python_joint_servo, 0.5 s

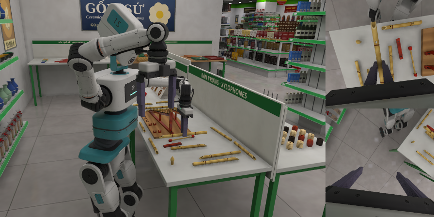R joints -16 139 26 70 -46 106 -145, 420 -430 448, 0 0 -100, 50 87 0, 128. L joints 82 31 -80 109 85 -97 109, 414 100 130, 1 0 -100, -55 84 0, 17. Torso joints 383. Base. Camera 688 -1266 739, -27 91 -31, 96 29 2
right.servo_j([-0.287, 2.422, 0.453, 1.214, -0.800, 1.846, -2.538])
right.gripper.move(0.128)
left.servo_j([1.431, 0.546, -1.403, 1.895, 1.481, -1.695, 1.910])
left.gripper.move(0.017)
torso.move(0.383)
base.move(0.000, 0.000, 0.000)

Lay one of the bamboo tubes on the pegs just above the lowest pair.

right.servo_j([-0.288, 2.426, 0.455, 1.204, -0.798, 1.852, -2.542])
left.servo_j([1.619, 0.887, -1.330, 2.041, 1.726, -1.805, 1.752])
left.gripper.move(0.000)
torso.move(0.380)
